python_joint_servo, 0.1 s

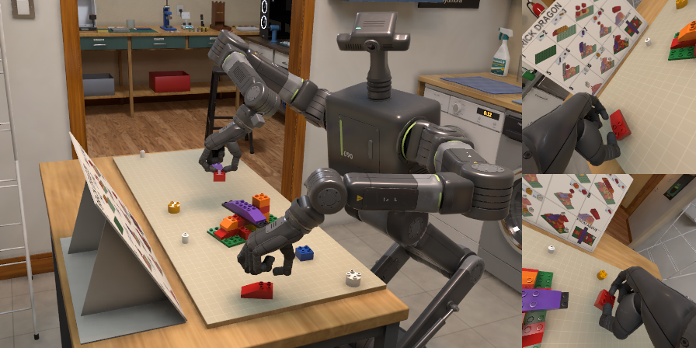R joints 135 32 -113 121 -100 88 -66, 467 -139 118, 0 -1 -100, 87 -49 0, 7, tips 18 31 107, 18 63 108, 6 44 66, -10 42 58, -22 41 53. L joints 107 56 -96 89 96 -53 -3, 600 261 57, 0 1 -100, -81 58 0, 14, tips 17 -26 106, 17 -67 108, 7 -43 74, -10 -40 66, -21 -39 59. Torso joints 180. Base. Camera 1183 1042 642, -55 -76 -35, -82 57 4
right.servo_j([2.365, 0.566, -1.974, 2.121, -1.743, 1.538, -1.151])
right.gripper.move(0.007)
right.move_thumb(0.018, 0.031, 0.107)
right.move_index(0.018, 0.063, 0.108)
right.move_middle(0.006, 0.044, 0.066)
right.move_ring(-0.010, 0.042, 0.058)
right.move_little(-0.022, 0.041, 0.053)
left.servo_j([1.867, 0.970, -1.683, 1.555, 1.668, -0.922, -0.054])
left.gripper.move(0.014)
left.move_thumb(0.017, -0.026, 0.106)
left.move_index(0.017, -0.067, 0.108)
left.move_middle(0.007, -0.043, 0.074)
left.move_ring(-0.010, -0.040, 0.066)
left.move_little(-0.021, -0.039, 0.059)
torso.move(0.180)
base.move(0.000, 0.000, 0.000)

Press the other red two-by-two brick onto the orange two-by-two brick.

right.servo_j([2.366, 0.518, -1.894, 2.136, -1.736, 1.470, -1.273])
right.gripper.move(0.000)
right.move_thumb(0.018, 0.035, 0.105)
right.move_index(0.019, 0.059, 0.106)
right.move_middle(0.006, 0.044, 0.065)
right.move_ring(-0.010, 0.041, 0.059)
right.move_little(-0.021, 0.041, 0.053)
left.servo_j([1.866, 0.969, -1.682, 1.554, 1.669, -0.922, -0.056])
